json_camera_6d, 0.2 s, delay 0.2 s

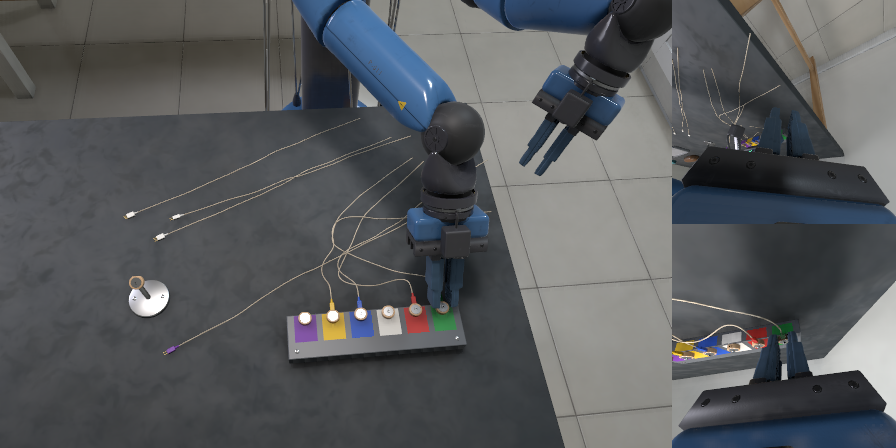R 146 98 696, 3 93 37, 99 -7 9, 14. L 285 -90 722, -32 71 63, 77 58 -26, 14. Camera 691, 5 -48 -88
{"right": {"position": [0.146, 0.098, 0.696], "rotation": [-0.106, -0.369, 0.923, 0.994, -0.065, 0.088], "gripper": 0.014}, "left": {"position": [0.285, -0.090, 0.722], "rotation": [0.549, -0.401, 0.733, 0.773, 0.576, -0.264], "gripper": 0.014}}

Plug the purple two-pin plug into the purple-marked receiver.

{"right": {"position": [0.144, 0.088, 0.691], "rotation": [-0.106, -0.367, 0.924, 0.994, -0.060, 0.090], "gripper": 0.014}, "left": {"position": [0.285, -0.091, 0.722], "rotation": [0.549, -0.401, 0.734, 0.774, 0.576, -0.264], "gripper": 0.014}}
